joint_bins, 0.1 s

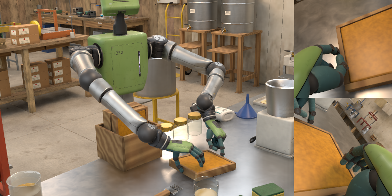R joints 88 20 -131 50 19 28 78, 737 -97 902, 23 27 -93, 49 80 35, 64, tips 14 5 124, 21 84 126, 4 84 126, -13 84 121, -27 87 109. L joints 69 31 -87 84 45 -57 84, 644 83 875, -3 -31 -95, -97 -23 11, 0, tips 33 -78 94, 24 -112 120, 5 -40 64, -10 -38 59, -22 -37 55. Camera 1857 -992 1626, -81 51 -30, 54 84 -4

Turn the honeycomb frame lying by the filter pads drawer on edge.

128 128 128 128 128 128 128 127 128 128 128 128 128 128 128 128 128 128 128 128 128 128 128 128 128 128 128 128 128 128 0 128 128 128 128 129 128 128 128 128 128 128 128 128 128 128
